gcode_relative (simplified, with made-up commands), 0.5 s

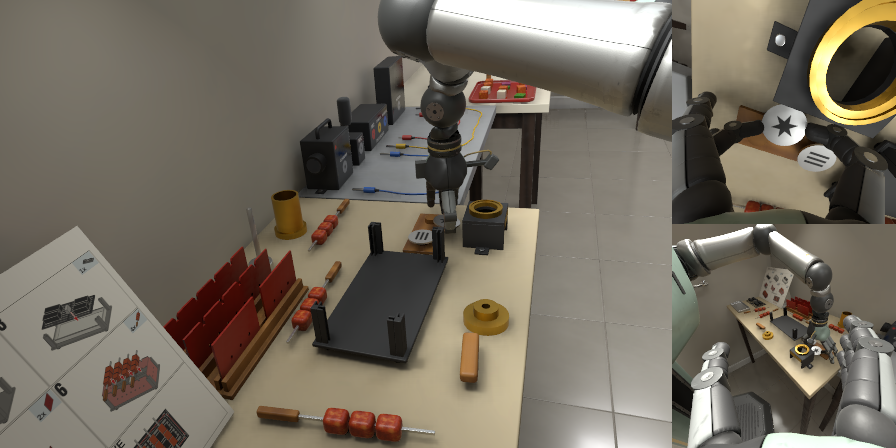R 365 -245 314, 22 96 -16, 97 -22 2, 126, tips 0 -75 145, 23 74 147, 0 74 147, -23 74 147. L 560 -6 20, 3 -4 -100, -65 76 -5, 43, tips 0 32 129, 23 -81 144, 0 -29 131, -23 -83 142. Base. Camera 28 764 515, 66 -60 -46, -71 -69 -12

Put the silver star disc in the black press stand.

T2 G91 G1 X-0.2 Y-0.8 Z7.4 A2.0 B2.0 C-0.1 S28.4
T2 M100 (index) 0.0 1.4 0.9
T2 M100 (ring) 0.0 3.7 2.3
